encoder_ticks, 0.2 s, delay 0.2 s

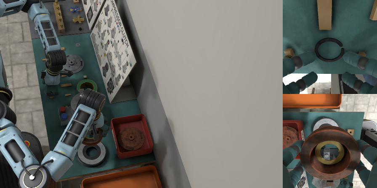R joints 107 80 -93 126 -79 99 52, 370 -303 237, 0 1 -100, -100 9 0, 79, tips 19 -47 131, 19 48 131, -19 48 132, -19 -48 131. L joints 69 36 -100 118 -105 81 -11, 293 83 5, -21 2 -98, -9 -100 0, 36, tips 18 26 111, 19 -27 111, -19 -27 111, -19 26 111. Torso joints 697. Base. Camera 135 -960 1553, 30 48 -82, 93 -35 13
3262,2961,990,3483,1144,3174,2635,79,19,-47,131,19,48,131,-19,48,132,-19,-48,131,2828,2455,908,3387,857,2968,1922,36,18,26,111,19,-27,111,-19,-27,111,-19,26,111,697,0,0,2048

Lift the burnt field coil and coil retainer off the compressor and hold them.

3258,2977,990,3485,1135,3177,2621,65,19,-10,124,19,-8,115,-19,-7,116,-19,7,115,2827,2456,907,3388,856,2968,1922,37,18,26,111,19,-26,111,-19,-27,111,-19,26,111,697,0,0,2048
